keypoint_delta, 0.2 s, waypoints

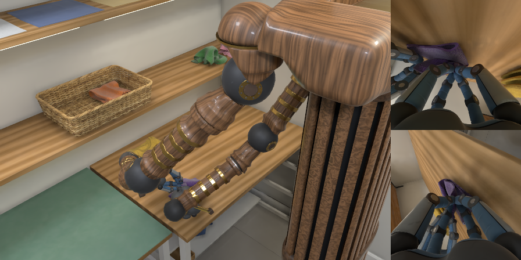R -41 1153 1209, 22 55 81, -85 51 -12, 4, tips 0 -12 177, 8 -2 179, 4 11 178, -13 1 181. L -113 1142 1295, 65 70 31, -76 62 20, 4, tips 0 11 178, 16 -2 181, -1 -12 179, -5 0 177. Base. Camera 1196, -2 55 83, 100 3 0

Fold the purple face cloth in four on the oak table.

R500500499517490503483510499t500489502i515502500m496512501r490499497 L500500500503497500496503502t500470477i451502460m501543462r539501465 B500500500
